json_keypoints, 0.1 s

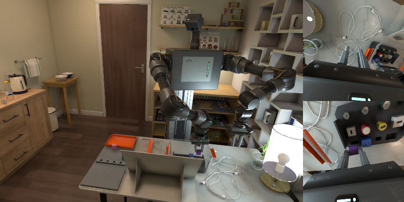R 304 6 102, -15 13 -98, -28 -96 -9, 30. L 449 158 233, 8 -5 -100, -23 -97 3, 26. Base. Camera 1248 -516 838, -92 18 -36, 18 98 3
{"right": {"points": [322.2, -9.6, 219.7, 310.9, 30.4, 104.4, 297.2, -17.4, 100.0]}, "left": {"points": [438.9, 164.0, 352.1, 443.4, 135.7, 233.4, 453.9, 180.6, 232.0]}, "base": [0.0, 0.0, 0.000]}

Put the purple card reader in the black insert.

{"right": {"points": [324.4, -14.0, 201.1, 306.4, 15.8, 85.8, 300.5, -4.2, 83.4]}, "left": {"points": [438.6, 163.9, 352.3, 443.1, 135.6, 233.5, 453.6, 180.5, 232.1]}, "base": [0.0, -0.1, 0.000]}
